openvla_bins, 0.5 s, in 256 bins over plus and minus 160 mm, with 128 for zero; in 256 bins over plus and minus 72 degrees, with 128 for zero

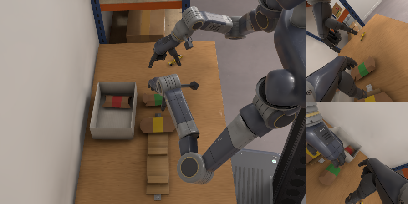R 47 -152 1575, 6 65 76, -100 8 1, 72, tips 15 -12 123, 15 106 123, 6 43 74, -10 40 66, -22 39 59. L 32 -15 1541, -11 63 77, 13 78 -62, 84, tips 15 3 124, 21 -96 126, 4 -96 125, -12 -97 122, -28 -97 106. Base. Camera 1993, -5 -65 -76

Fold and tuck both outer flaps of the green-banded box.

111 206 125 129 128 129 191 128 128 128 128 128 128 128 128 128 128 128 128 128 128 128 143 174 70 127 130 107 223 128 128 128 128 128 128 128 128 128 128 128 128 128 128 128 128 128 128
